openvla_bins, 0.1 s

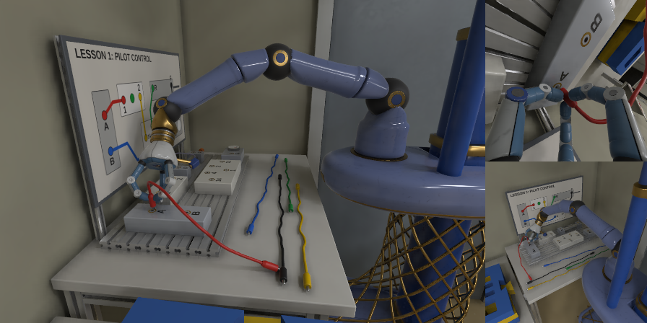R -213 94 638, -4 93 -37, -9 -37 -92, 11, tips 0 -13 131, 12 6 132, -13 6 132. Base. Camera 378, -1 -95 -32

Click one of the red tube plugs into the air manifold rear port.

128 129 127 128 128 128 0 128 128 128 128 128 128 128 128 128 128 128 128
